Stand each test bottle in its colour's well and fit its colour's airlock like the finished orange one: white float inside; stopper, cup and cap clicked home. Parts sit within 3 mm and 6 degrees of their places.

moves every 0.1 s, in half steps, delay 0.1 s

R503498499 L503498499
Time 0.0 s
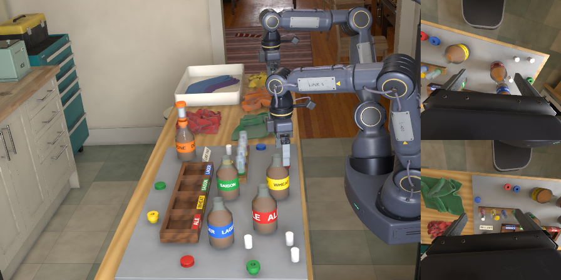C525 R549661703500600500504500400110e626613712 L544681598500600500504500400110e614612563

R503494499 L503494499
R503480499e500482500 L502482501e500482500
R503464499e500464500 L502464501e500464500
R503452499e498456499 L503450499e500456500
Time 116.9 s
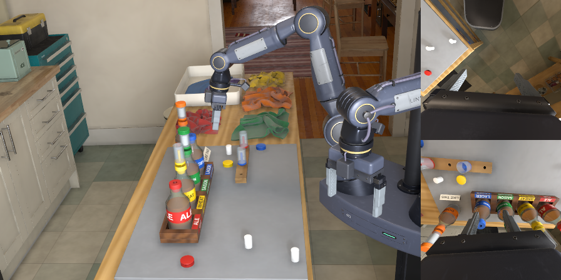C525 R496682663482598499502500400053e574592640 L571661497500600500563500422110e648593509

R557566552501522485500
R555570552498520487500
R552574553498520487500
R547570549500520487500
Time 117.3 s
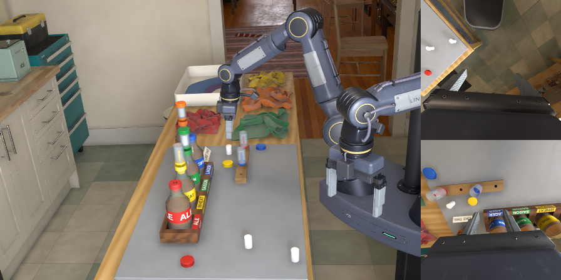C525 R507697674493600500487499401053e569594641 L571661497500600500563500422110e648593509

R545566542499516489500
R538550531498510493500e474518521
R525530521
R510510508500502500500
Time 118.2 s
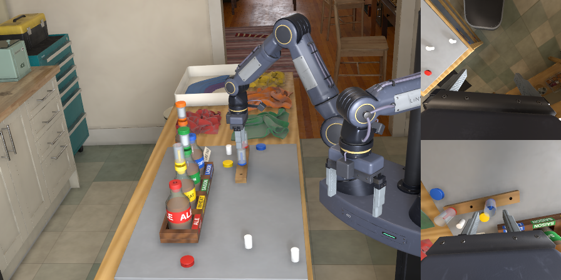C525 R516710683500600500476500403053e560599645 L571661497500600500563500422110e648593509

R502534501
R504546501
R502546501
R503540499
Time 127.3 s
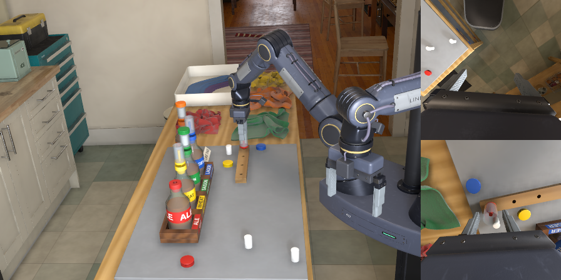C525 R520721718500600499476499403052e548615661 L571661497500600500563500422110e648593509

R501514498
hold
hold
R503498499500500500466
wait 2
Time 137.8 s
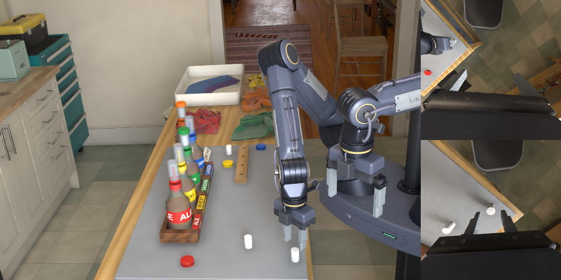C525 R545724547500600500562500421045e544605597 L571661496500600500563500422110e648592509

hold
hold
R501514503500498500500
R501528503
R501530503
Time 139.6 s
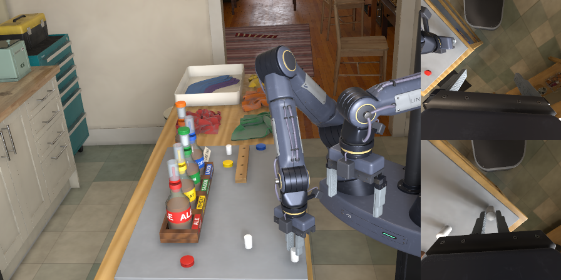C525 R545730547500600500562500422022e541608593 L571661496500600500563500422110e648592509

R484436510
R468416519
R453414529
R441416533
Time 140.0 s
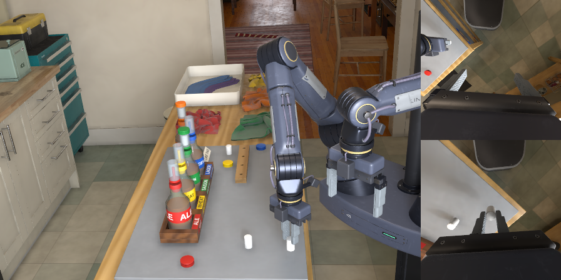C525 R541719549500600500562500422022e544604603 L571661496500600500563500422110e648592509

R436420536
R433422537
R431426538
R429430538
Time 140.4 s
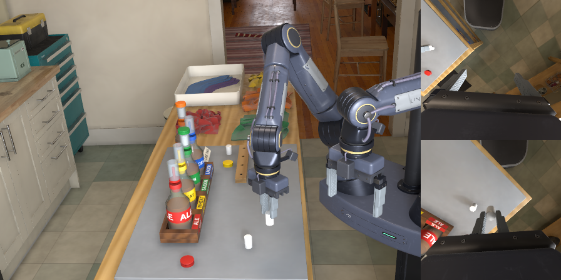C525 R527701556500600500562500422022e549599618 L571661496500600500563500422110e648592509

R426430541
R425430543
R425436543
R421436542
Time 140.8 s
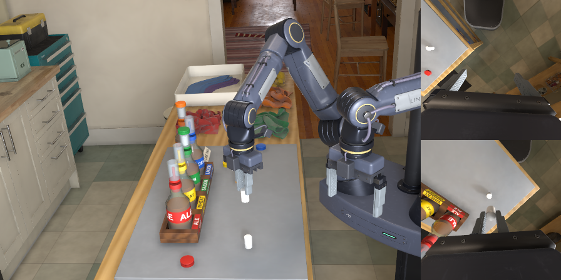C525 R511687564500600500562500422022e552598624 L571661496500600500563500422110e648592509

R419438543
R421444543
R420446545
R415450548
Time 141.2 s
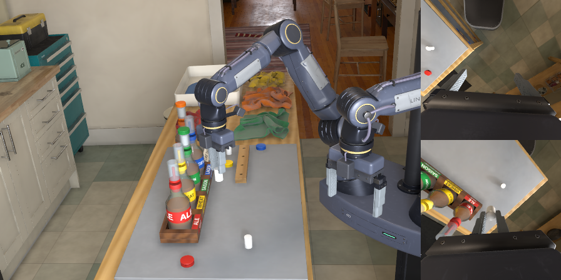C525 R494674573500600500562500422022e550599626 L571661496500600500563500422110e648592509

R412458549e456528494
R410470550
R412484549
R426496539
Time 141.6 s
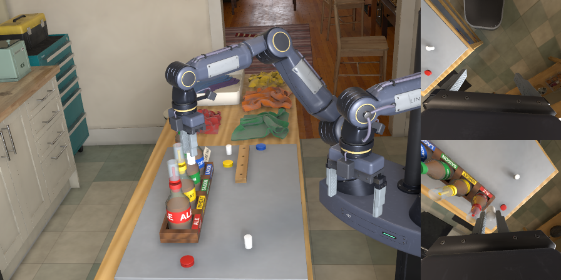C525 R475665584500600500562500422022e542604624 L571661497500600500563500422110e648592509

R450504526
R474504515
R491500508
hold
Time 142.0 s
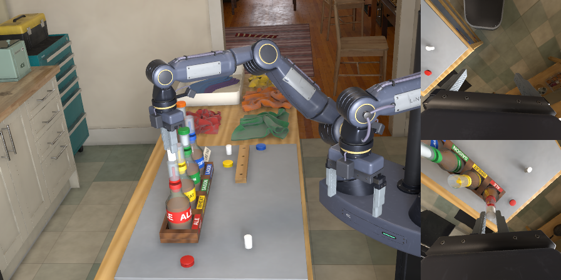C525 R462665590500600500562500422022e534610622 L571661497500600500563500422110e648592509

hold
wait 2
R504498499
R505498497
R505498497
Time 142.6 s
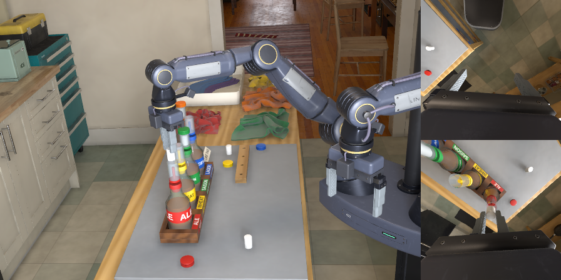C525 R462665590500600500562500422022e534611622 L571661497500600500563500422110e648592509

hold
hold
R503516499
R503534499
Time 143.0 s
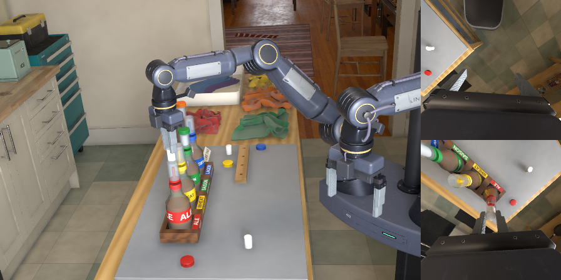C525 R462665590500600500562500422022e534610622 L571661497500600500563500422110e648592509

R502542501
R502536501
R504520501
hold
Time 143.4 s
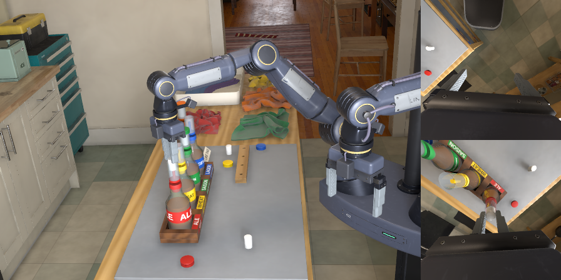C525 R462674590500600500562500422022e534611623 L571661497500600500563500422110e648592509

hold
R503498499
R503498499500500500524
hold
hold
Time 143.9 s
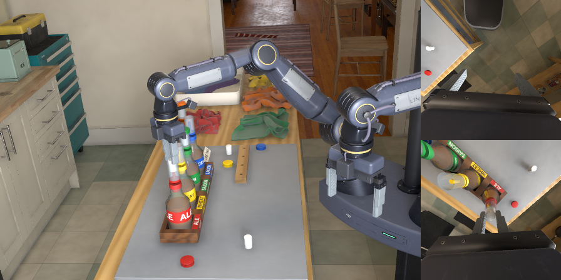C525 R462674590500600500562500422023e534611623 L571661497500600500563500422110e648592509

hold
hold
hold
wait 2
R504466495
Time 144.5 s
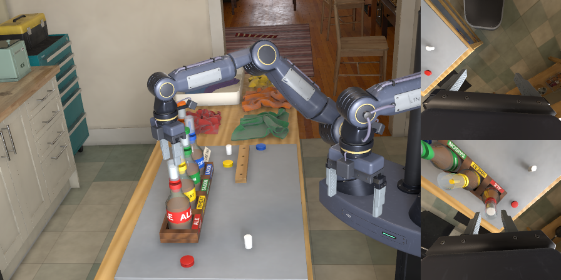C525 R462674590500600500562500422046e534611623 L571661497500600500563500422110e648592509

R506438483500500500503
R512450451
R515490421500500500507
R515536415
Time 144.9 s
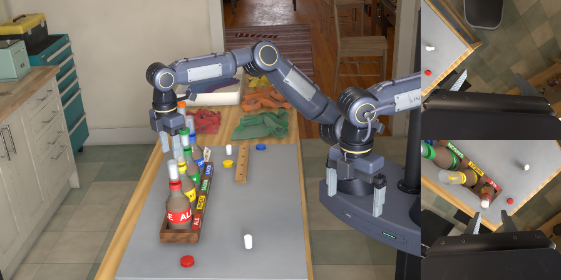C525 R463665582500600500562500422052e534611620 L571661497500600500563500422110e648592509

R515568423500500500504
R513588435
R511596447500500500503
R511602455
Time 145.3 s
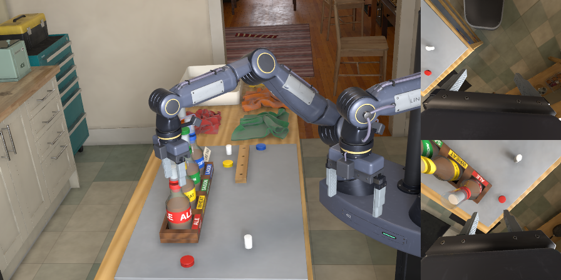C525 R466681567500600500562500422060e530614612 L571661496500600500563500422110e648592509

R509606461
R506604468e472540482
R507606473
R506608475
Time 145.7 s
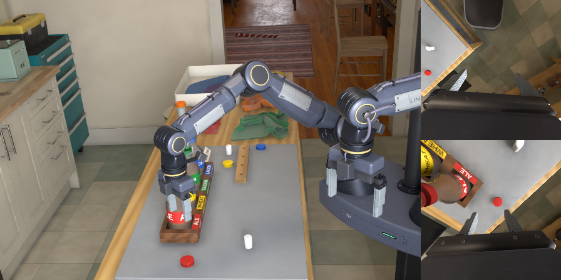C525 R467704559500600501562500422060e525621607 L571661496500600500563500422110e648592509

R506604475
R508594475
R506576477
R505544485
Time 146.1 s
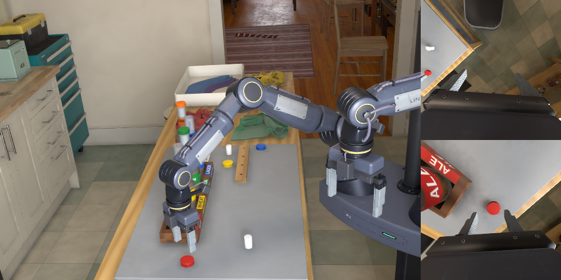C525 R468726553500600500562500422060e520631602 L571661496500600500563500422110e648592509

R504514495
hold
R502498501
hold
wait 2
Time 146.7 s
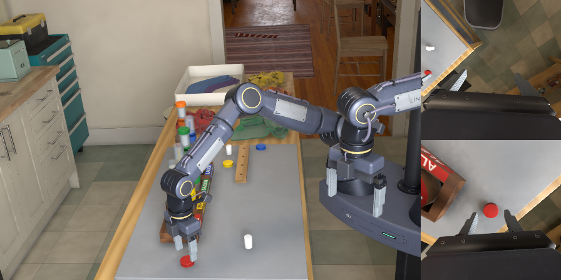C525 R468730552500600500562500422060e519634599 L571661497500600500563500422110e648592509

R502498501
hold
R501498503
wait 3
R502516501
R502532501
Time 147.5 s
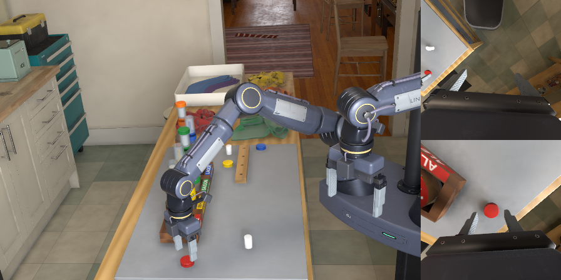C525 R468730552500600500562500422060e519634600 L571661497500600500563500422110e648592509

R502536501
R502524501
R502514501
hold
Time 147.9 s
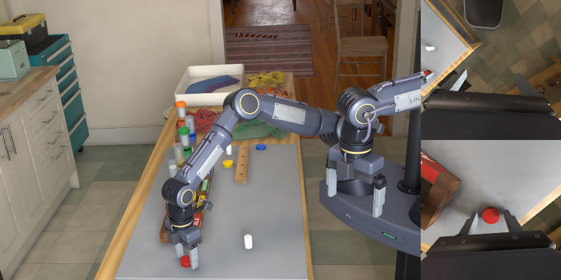C525 R468737552500600500562500422060e517638598 L571661496500600500563500422110e648592509

hold
R502496501499500502463
hold
hold
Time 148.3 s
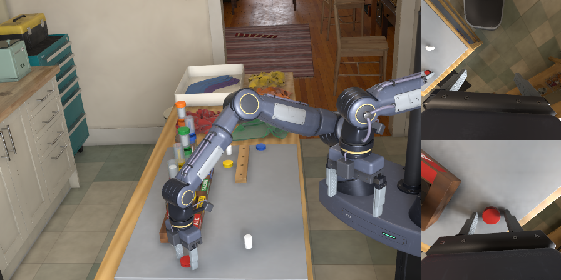C525 R468737552499600500562500422060e517638598 L571661497500600500563500422110e648592509

hold
hold
hold
hold
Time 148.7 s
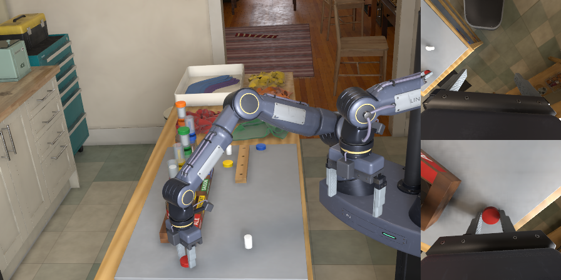C525 R468737552499600500562500422039e517638598 L571661497500600500563500422110e648592509

hold
R502470501
R501438503
R503412505
R503402509
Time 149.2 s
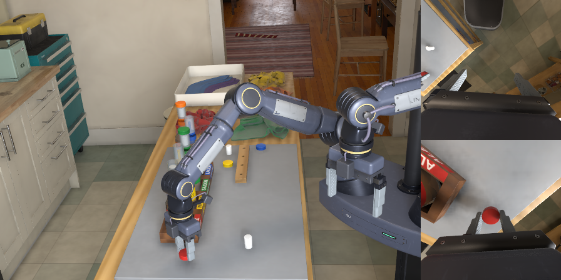C525 R468729552499600500562500422039e519634599 L571661497500600500563500422110e648592509

R499394515
R500396519
R501398523e519466525
R502400526
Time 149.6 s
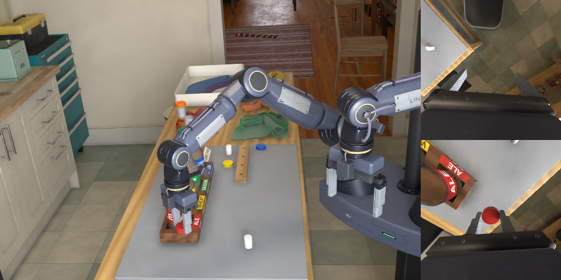C525 R468707555499600500562500422039e524624604 L571661497500600500563500422110e648592509

R502402532
R503402537
R505406544
R507408551
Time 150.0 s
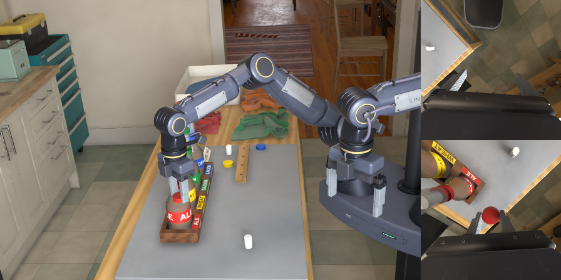C525 R468686562499600500562500422039e529616610 L571661497500600500563500422110e648593509

R507418561
R504430573
R491460585
R480492588501500498500
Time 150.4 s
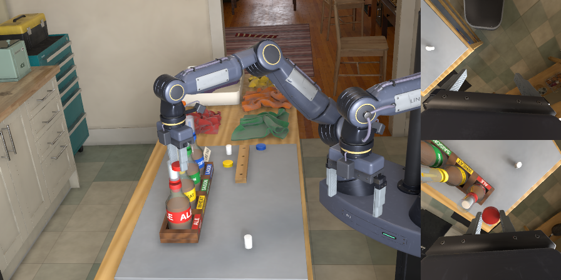C525 R468670576499600500562500422039e535610617 L571661497500600500563500422110e648593509

R474508572
R476512547
R487508521
R496502507
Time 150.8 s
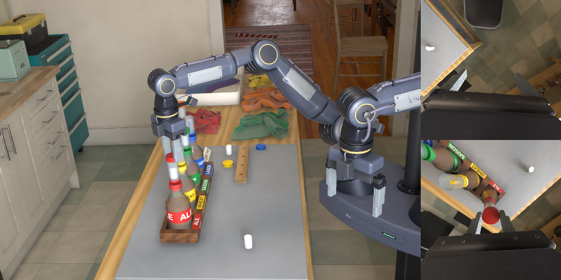C525 R463671589500600500562500422039e534610622 L571661497500600500563500422110e648593509

hold
hold
hold
R504504501
R502510501
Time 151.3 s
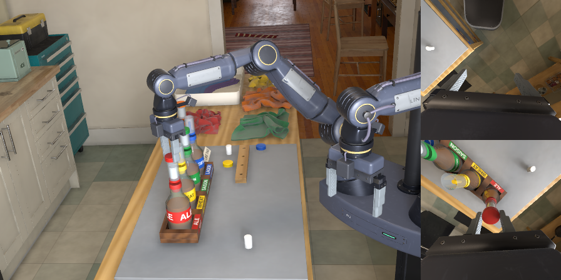C525 R462672590500600500562500422039e534611622 L571661497500600500563500422110e648593509

R502512501
R504512499
R504508499
hold
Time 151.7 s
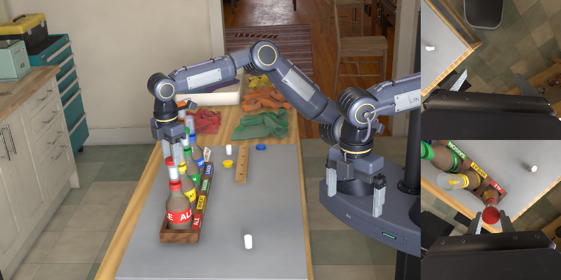C525 R462675590500600500562500422039e534611622 L571661497500600500563500422110e648593509

hold
hold
R502506501
R502514501
R501520503
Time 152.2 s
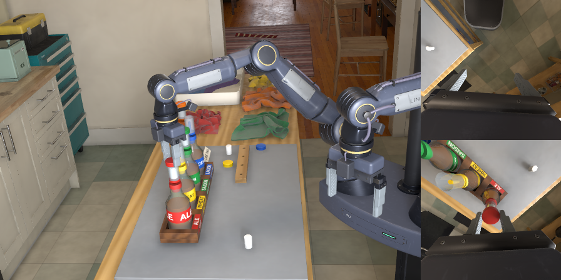C525 R462676590500600500562500422039e534611623 L571661497500600500563500422110e648593509

R501526503
hold
hold
hold
hold
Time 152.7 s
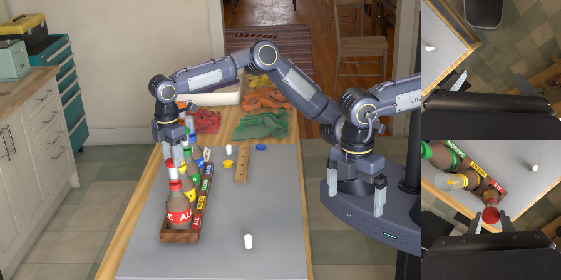C525 R462676590499600500562500422039e533611623 L571661496500600500563500422110e648593509

R501510503
R502498501
R502496501
hold
hold
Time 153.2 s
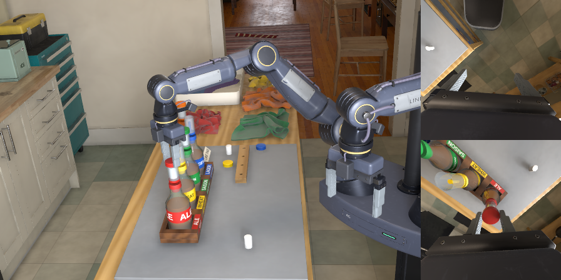C525 R462676590500600500562500422039e533611622 L571661496500600500563500422110e648593509

hold
R504498501500500500517
hold
R504500501
hold
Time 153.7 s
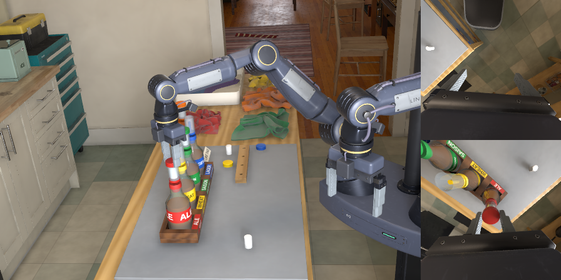C525 R462676590500600500562500422040e534611623 L571661497500600500563500422110e648593509

hold
R503498499
hold
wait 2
R507468498
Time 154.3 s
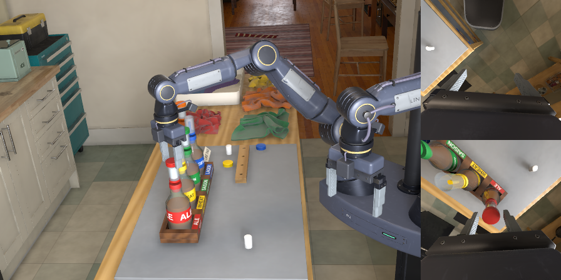C525 R462676590500600500562500422056e534611623 L571661497500600500563500422110e648593509

R515440494500500500497
R542438482
R567460469
R582498462
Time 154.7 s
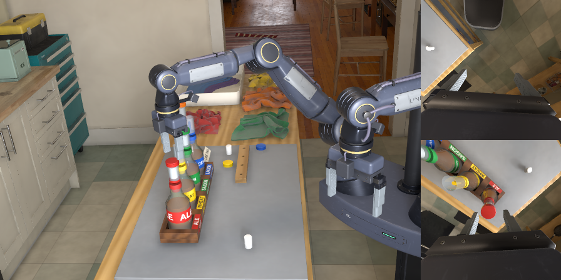C525 R466667588500600500562500422056e537608622 L571661497500600500563500422110e648593509

R585534460500500500495
R580558463e528480518
R574568465500500500496
R566574471
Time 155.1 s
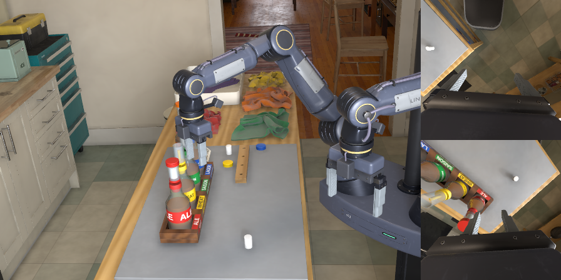C525 R483673580499600500562501422048e546601626 L571661497500600500563500422110e648592509

R564580472
R557582474
R552586475
R549588478
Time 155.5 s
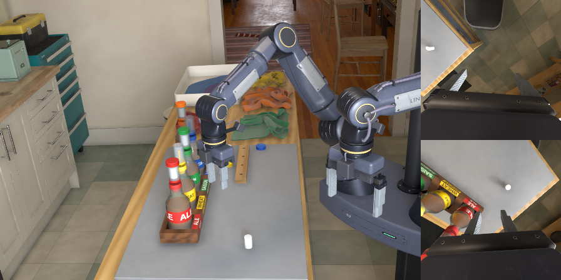C525 R496690574499600500562501422044e547601625 L571661497500600500563500422110e648592509

R547588480
R545590479
R544590481
R542580482
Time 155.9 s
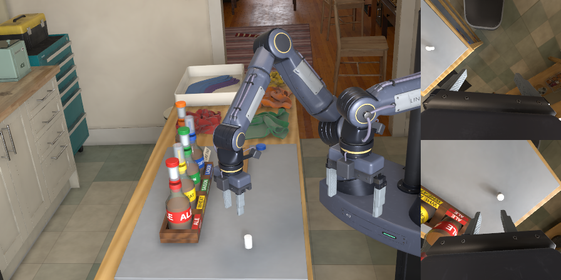C525 R506710569500600500562501422044e542604620 L571661497500600500563500422110e648592509

R537562485
R524536491
R509512497
hold
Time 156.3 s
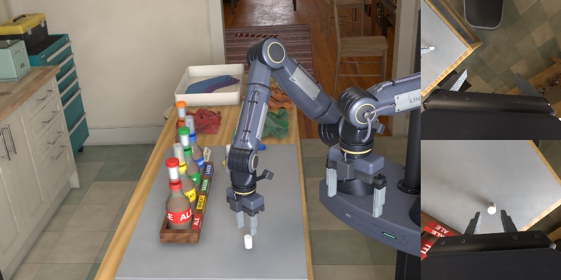C525 R513723566500600500562500422044e537607613 L571661496500600500563500422110e648592509

R502498501
hold
hold
R502514501
R502528501
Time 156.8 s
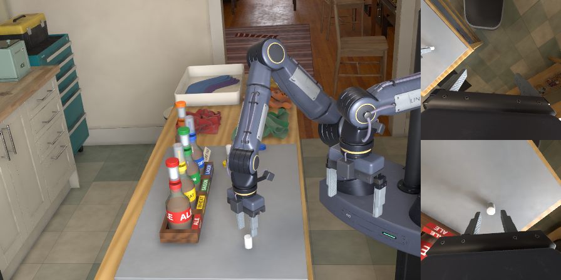C525 R513724565500600500562500422044e537607613 L571661496500600500563500422110e648592509

R502530501
R502522501
R502512501498500499500
hold
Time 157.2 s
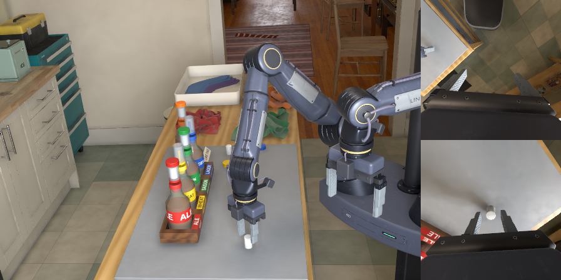C525 R513730565500600500562500422044e534610610 L571661496500600500563500422110e648592509

hold
R502498501500500500475
hold
hold
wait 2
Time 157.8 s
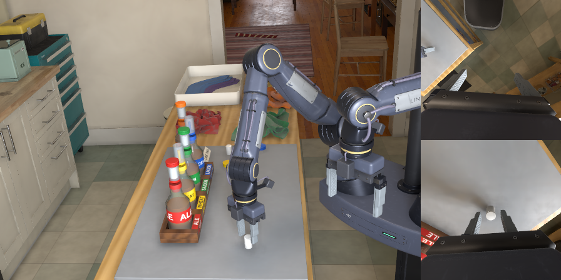C525 R513730565500600500562499422038e534610611 L571661496500600500563500422110e648592509

hold
hold
hold
R497470503
R491438510
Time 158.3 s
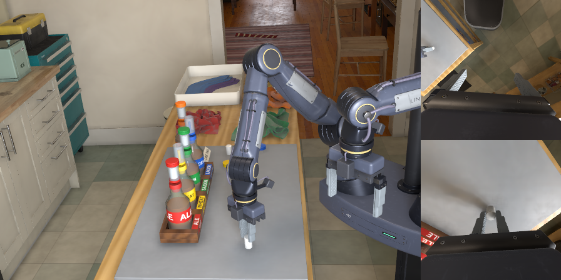C525 R513730566500600500562500422022e534610611 L571661496500600500563500422110e648592509

R482418523
R472412535
R465410541
R460412544
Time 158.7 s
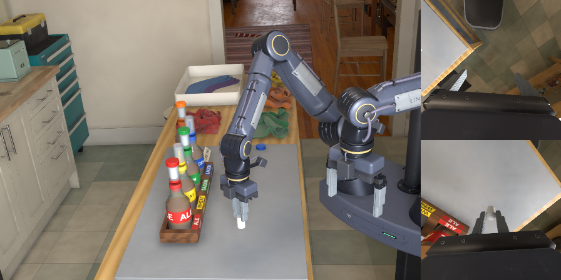C525 R508712571500600499562499422022e541604620 L571661497500600500563500422110e648592509

R459416548
R459418550
R456420551
R454422550
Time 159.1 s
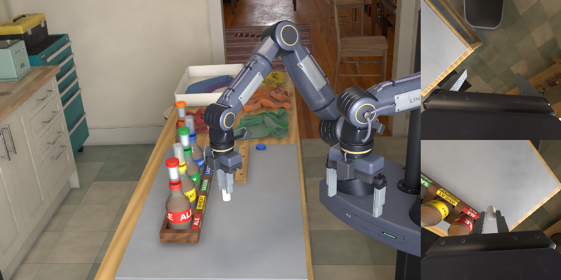C525 R499694581500600499562499422022e549599628 L571661497500600500563500422110e648592509

R453424554
R453428554
R450430557
R449432559
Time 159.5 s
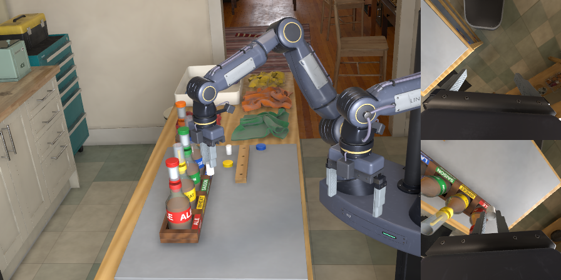C525 R488678592500600499562499422022e553598632 L571661497500600500563500422110e648592509

R446436562
R443446564e475518506
R438462568
R436476572
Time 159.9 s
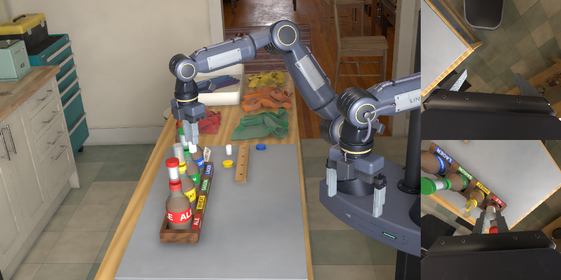C525 R476666606501600499562499422022e550600633 L571661497500600500563500422110e648592509

R449492559
R466504539
R485506520
R495502509
